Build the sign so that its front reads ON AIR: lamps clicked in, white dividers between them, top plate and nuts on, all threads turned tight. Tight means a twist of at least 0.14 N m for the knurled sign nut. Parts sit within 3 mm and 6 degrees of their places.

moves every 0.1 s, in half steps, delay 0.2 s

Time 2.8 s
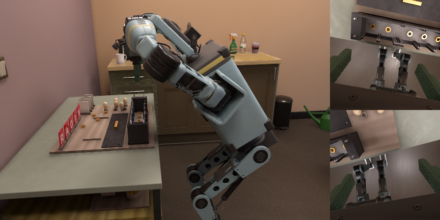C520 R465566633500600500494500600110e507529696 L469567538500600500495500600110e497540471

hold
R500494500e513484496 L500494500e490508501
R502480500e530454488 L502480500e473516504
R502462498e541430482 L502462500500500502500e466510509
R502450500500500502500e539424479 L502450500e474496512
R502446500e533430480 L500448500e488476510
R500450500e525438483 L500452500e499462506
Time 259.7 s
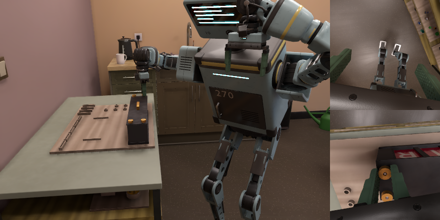C520 R467607605500600499505499400020e494573675 L566550474500600500421500561110e630532449

R498504500500608500500
R498504500500608500500e502494502
R498504500500608500500
R498504500500610500500e504492501
R498504502500608500500
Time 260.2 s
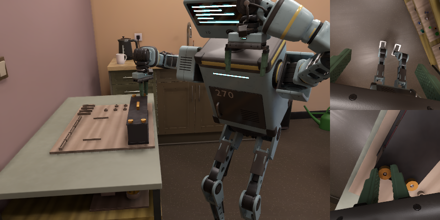C520 R467607605500600500419500442020e494572675 L566550474500600500421500561110e630531449

R498504502500608500500e504492503
R498504502500610500500
R500504500500608500500
R500504500500608498500e502492502
R500504500498608498500e502504502
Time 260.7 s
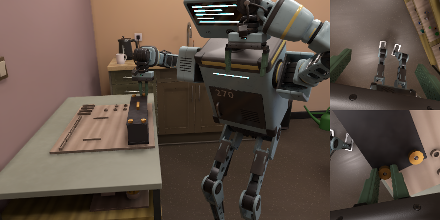C520 R467607605500600500407500538020e494571675 L566550474500600500421500561110e630531449

R500504500498608500500
R500504500500608500500
R500504500500608498500
R500504500498610498500
R500504500500610500500
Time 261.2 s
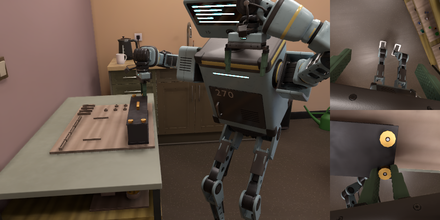C520 R467607605500600500481500598020e494571675 L566550474500600500421500561110e630531449

R500504500500608500500e504492503
R500502500498610500500
R500502500500608500500
R500502500500608500500
R500502500498608500500e500512500
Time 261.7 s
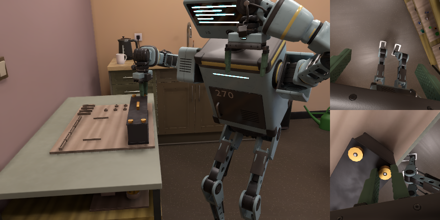C520 R467607605500600500573500568020e494570675 L566550474500600500421500561110e630532449

R500502500498600500510
R500502500500564500507
R500502500500524500500
hold
R500500500500492500500
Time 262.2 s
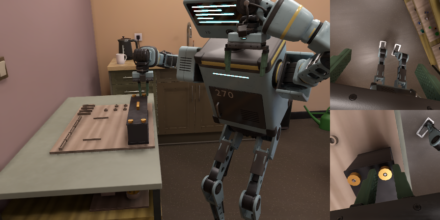C520 R467607605500600500600500506027e494572675 L566550474500600500421500561110e630531449

R500500500500452500500
R498500500500412500500
R500500500500392500500
R500500500500388500500e500500502
R500500500500388500500
